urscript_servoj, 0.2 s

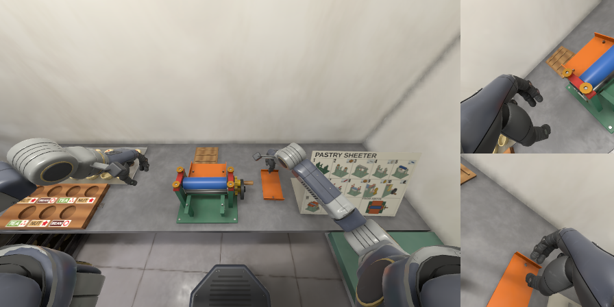R joints 47 44 -75 96 21 -75 39, 550 -183 951, 0 0 -100, 100 -5 0, 24, tips 15 27 125, 23 67 125, 7 66 125, -10 40 66, -21 39 59. L joints 95 97 -88 125 82 -53 25, 404 304 1102, 0 0 -100, -98 18 0, 40, tips 15 -19 125, 24 -75 126, 6 -75 125, -10 -40 66, -21 -39 60. Torso joints 671. Base. Head 0 48. Camera 121 0 1529, 66 0 -75, 0 -100 0
servoj([0.8236, 0.7662, -1.3104, 1.6769, 0.3599, -1.3135, 0.6789]) # right
rq_move(191) # right
set_thumb([0.015, 0.027, 0.125]) # right
set_index([0.023, 0.067, 0.125]) # right
set_middle([0.007, 0.066, 0.125]) # right
set_ring([-0.010, 0.040, 0.066]) # right
set_little([-0.021, 0.039, 0.059]) # right
servoj([1.6544, 1.6962, -1.5423, 2.1759, 1.4305, -0.9165, 0.4356]) # left
rq_move(148) # left
set_thumb([0.015, -0.019, 0.125]) # left
set_index([0.024, -0.075, 0.126]) # left
set_middle([0.006, -0.075, 0.125]) # left
set_ring([-0.010, -0.040, 0.066]) # left
set_little([-0.021, -0.039, 0.060]) # left
set_torso([0.671])
set_base([0.000, 0.000, 0.0000])
set_head([0.0016, 0.8391])

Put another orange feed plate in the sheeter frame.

servoj([0.8127, 0.7711, -1.3057, 1.6576, 0.3643, -1.3045, 0.6777]) # right
rq_move(190) # right
set_little([-0.021, 0.039, 0.058]) # right
servoj([1.6368, 1.6945, -1.5498, 2.1620, 1.4242, -0.9164, 0.4403]) # left
set_ring([-0.010, -0.040, 0.065]) # left
set_little([-0.021, -0.039, 0.059]) # left
set_base([-0.051, 0.001, 0.0020])
